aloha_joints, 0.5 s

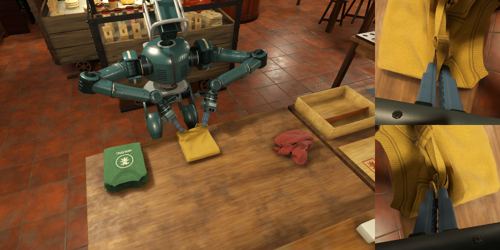R joints 113 41 -119 129 -124 43 8, 437 -55 860, 49 43 -76, 85 -2 53, 4. L joints 101 48 -107 130 -122 50 -2, 437 70 860, 49 -43 -76, -84 0 -54, 6. Torso joints 263. Base. Camera 1263 -277 1691, -70 22 -68, 32 95 -2
[1.765, 0.843, -1.860, 2.267, -2.125, 0.871, -0.040, 0.05, 1.967, 0.724, -2.078, 2.253, -2.157, 0.748, 0.148, 0.04, 0.263, 0.000, 0.000, 0.000]

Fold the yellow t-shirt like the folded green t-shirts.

[1.703, 0.850, -1.882, 2.309, -2.285, 0.879, 0.039, 0.05, 1.882, 0.734, -2.077, 2.296, -2.344, 0.794, 0.242, 0.05, 0.263, 0.000, 0.000, 0.000]
